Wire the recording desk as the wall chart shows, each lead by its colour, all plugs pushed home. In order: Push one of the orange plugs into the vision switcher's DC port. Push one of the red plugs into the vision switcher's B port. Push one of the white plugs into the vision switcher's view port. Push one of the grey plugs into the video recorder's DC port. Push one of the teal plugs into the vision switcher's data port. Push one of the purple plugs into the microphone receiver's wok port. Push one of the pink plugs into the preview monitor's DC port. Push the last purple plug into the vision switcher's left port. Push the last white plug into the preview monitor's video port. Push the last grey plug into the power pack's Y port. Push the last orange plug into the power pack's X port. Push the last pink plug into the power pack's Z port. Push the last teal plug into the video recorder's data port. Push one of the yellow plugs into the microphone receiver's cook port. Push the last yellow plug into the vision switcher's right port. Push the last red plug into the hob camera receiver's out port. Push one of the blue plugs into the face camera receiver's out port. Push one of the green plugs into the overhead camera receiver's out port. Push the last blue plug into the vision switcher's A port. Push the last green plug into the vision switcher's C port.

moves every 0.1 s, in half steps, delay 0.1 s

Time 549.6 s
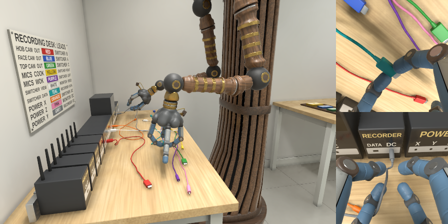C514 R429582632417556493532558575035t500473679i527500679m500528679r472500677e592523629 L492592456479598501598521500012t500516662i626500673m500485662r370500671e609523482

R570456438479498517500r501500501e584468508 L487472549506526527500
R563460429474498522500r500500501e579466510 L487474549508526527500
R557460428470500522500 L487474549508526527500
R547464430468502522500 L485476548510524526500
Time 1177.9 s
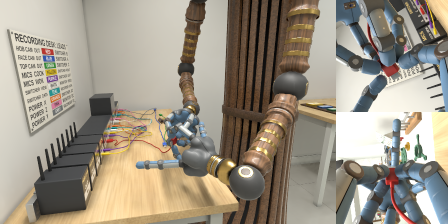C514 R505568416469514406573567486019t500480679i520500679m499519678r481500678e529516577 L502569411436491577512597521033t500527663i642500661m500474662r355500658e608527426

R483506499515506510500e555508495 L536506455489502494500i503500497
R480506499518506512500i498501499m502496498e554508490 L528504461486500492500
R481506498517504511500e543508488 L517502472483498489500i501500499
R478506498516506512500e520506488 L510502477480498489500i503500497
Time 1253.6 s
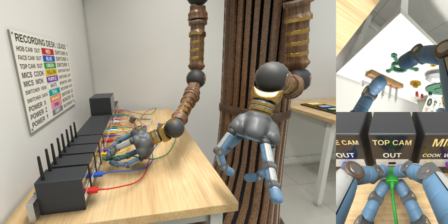C514 R440595436408537487516565574020t500481679i518498679m500519680r481500680e540527534 L544578366465590475593537506033t500526663i646500658m500474663r358500661e636525463

hold
Lr497500497
hold
R499498502 L499498504r497500497
Lr497500497
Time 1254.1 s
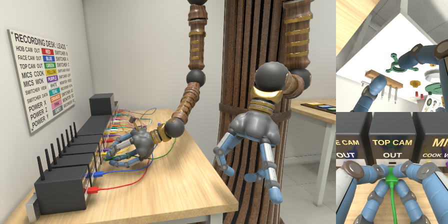C514 R440595436408537487516566574020t500480679i517498679m500519680r481500680e540527534 L544578366465590475593537506033t500526663i646500658m500474663r359500662e636525463

R500498503 Lr497500497
Lr497500497
Lr497500497
R499500502 Lr497500497
R493502502503502500500 Lr496500496
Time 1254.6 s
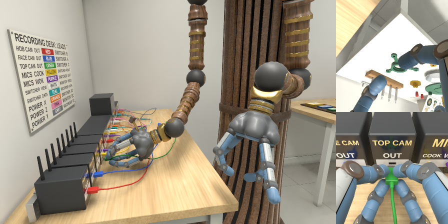C514 R440595436408537487516566574020t500480679i517498679m500519680r481500680e539527534 L544578366465590475593537506033t500526663i646500658m500474663r362500665e636525463

R487506500504502501500
R484508501506502502500 Lr494500495
R486508502506502502500
R492504501503500502500
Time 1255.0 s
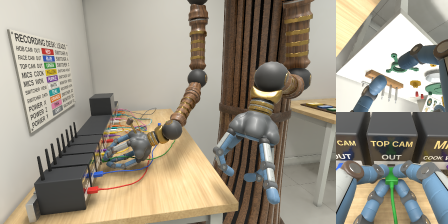C514 R437597436408537490517563576020t500480679i517498679m500519680r481500680e541527530 L544578366466590475593537506033t500526663i646500658m500474663r362500665e636525463

Lr495500496
Lr495500496
Lr495500496
Lr496500496
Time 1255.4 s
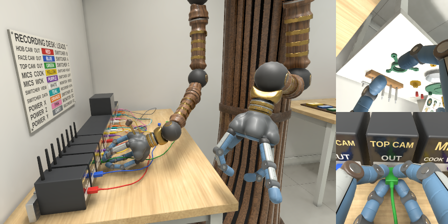C514 R436597436407536490516562577020t500480679i517498679m500519680r481500680e541526528 L544578366465590475593537506033t500526663i646500658m500474663r357500660e636525463

R500500500 Lr497500497
R498502499502500501500
R496506499
R494506501
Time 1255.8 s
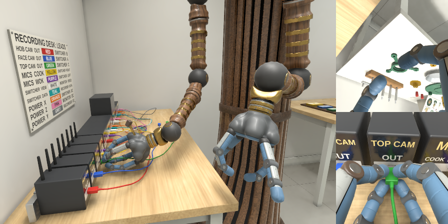C514 R436598435407536490516562577020t500480679i517498679m500519680r481500680e542526527 L544578366465590475593537506033t500526663i646500658m500474663r354500658e636525463

R495504504
R496500502500500497500i495501497m501493497
R496500502500500493500
R496500502502500491500
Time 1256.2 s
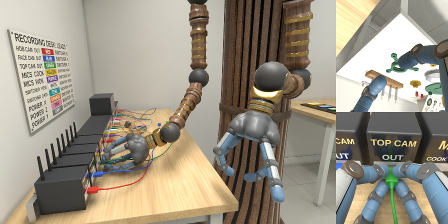C514 R435599435408537490517561577019t500480679i517498678m500519680r481500680e542526525 L544578366465590475593537506033t500526663i646500658m500474663r354500658e636525463

R496500502501500488500i494501497m502492496r508499496
R496500502501500488500t500504498m502491495
R496502502502500491500
Rt500504499
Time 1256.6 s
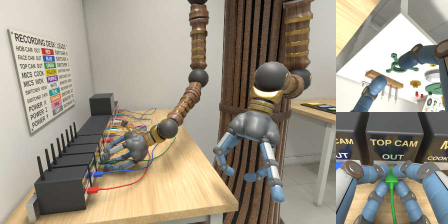C514 R435599435411544491521559578020t500480679i517497678m500519680r481500680e542526527 L544578366465590475593537506033t500526663i646500658m500474663r354500658e636525463

hold
hold
Rt500508496i489502494m502485492r515498492
R496504505t500514492i481502489m502477486r523498486
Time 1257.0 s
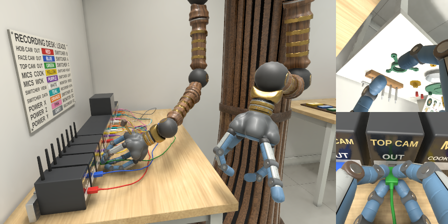C514 R435599435411545491521559578019t500481679i517497678m500519680r481501680e542526526 L544578366465590475593537506033t500526663i646500658m500474663r354500658e636525463

Rt500517491i477502486m502472483r527498483
hold
R498506503r526497484
Ri477503486
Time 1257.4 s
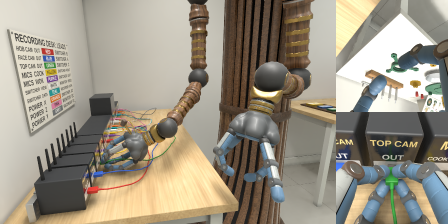C514 R435599435411544491521559578017t500481679i517497678m500518679r483501679e542526527 L544578366465590475593537506033t500526663i646500658m500474663r354500658e636525463

hold
R498506503495500496500
R496508505486500495500
R495510504488500496500i476504486r525496484
R490510503
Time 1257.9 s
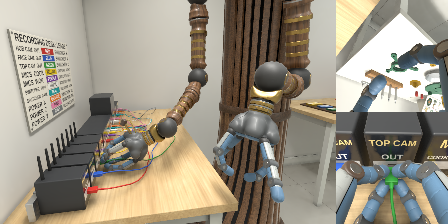C514 R435599435411544489522563575017t500481679i517497678m500518679r483501679e541526528 L544578366465590475593537506033t500526663i646500658m500474663r354500658e636525463

R489510502
R484510501t500517490i477503486m500474484r526499484
R482510501 L499500502
R480510500
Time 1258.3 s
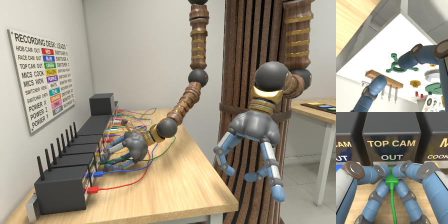C514 R434599435411544488522564574017t500482678i517498678m500518679r483502679e541526528 L544577366465590475593537506033t500526663i646500658m500474663r354500658e636525463

R480510500
R480512500
R480512500
hold
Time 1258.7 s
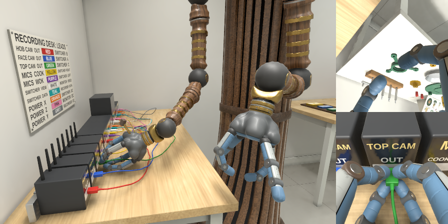C514 R433599435411544488522564574017t500482678i517498678m499518679r484503679e541526527 L544578366465590475593537506033t500526663i646500658m500474663r354500658e636525463

hold
R498504503t500514492i479502488m501476486r522496486
R505500504t500512494i483502490m501479488r519496489
R506500502t500510495i485503492m501482490r516497491
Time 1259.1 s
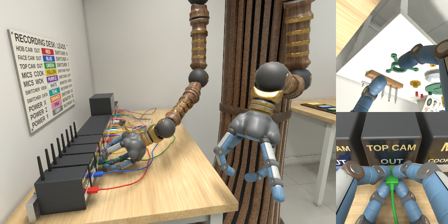C514 R433599435411544488522564574017t500482678i517498678m499518679r484504679e541526527 L544578366465590475593537506033t500526663i646500658m500474663r354500658e636525463

Rt500507497i490502495m501487494r511497494
R503500502t500503499i496501499m500495498r504499498
Rt500500499i501500500m500500499r500500499
R502500501t500499499m500501499r499500499
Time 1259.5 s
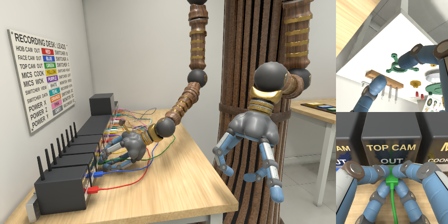C514 R433599435411544488522564574018t500481679i517497678m499519680r483503679e541527528 L544578366466590475593537506033t500526663i646500658m500474663r354500658e636525463

Rt500499499i502501499m500501499r499500499
Rt500498500i502501500m500502500r498499500
Rt500495500i506501500m500506500r493499500
R503496502t500493500i509503501m501507499r491497500
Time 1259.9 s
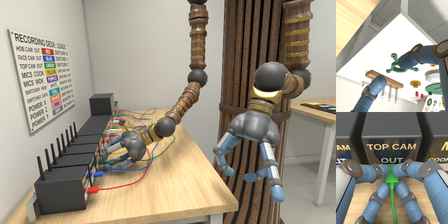C514 R433599435412545488522564574024t500478678i519497678m499522680r480504679e541526528 L544578366465590475593537506033t500526663i646500658m500474663r354500658e636525463

R508494503t500496500m501505499r493497500
R512492504i504502501m501502500r497498500
R516488505r500499500
R522484507
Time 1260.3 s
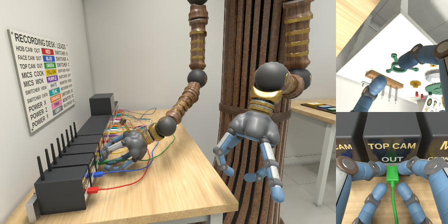C514 R435598435412545488522564574034t500473678i527500679m500527679r473501679e540527530 L544578366465590475593537506033t500526663i646500658m500474663r354500658e636525463

R524484505r500499500
R516490505
hold
hold
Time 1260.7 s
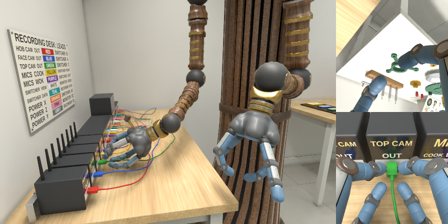C514 R439595436412545488522564574034t500473678i527500679m500527679r473500679e539527535 L544578366465590475593537506033t500526663i646500658m500474663r354500658e636525463

hold
R514488505500500497500
R530474507500500493500
R543462509502500487500
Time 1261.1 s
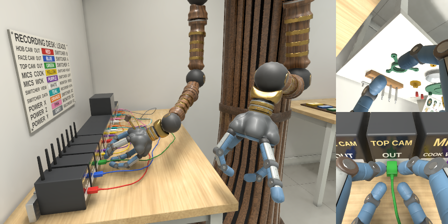C514 R440594436412546488523564574034t500473678i527500679m500527679r473500679e539527536 L544578366465590475593537506033t500526663i646500658m500474663r354500658e636525463

R554454510502500484500
R566448512503500480500e473498543
R567446510503500480500
R552452507504500485500
